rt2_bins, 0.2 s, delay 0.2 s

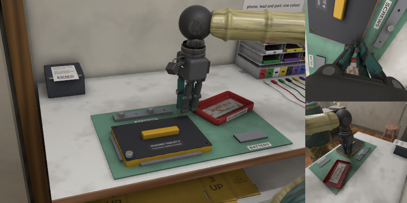R 704 -98 70, 0 0 -100, 100 6 0, 13. Camera -31 285 513, 82 -31 -47, -33 -94 5

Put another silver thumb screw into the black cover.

0 128 128 127 128 127 199 239
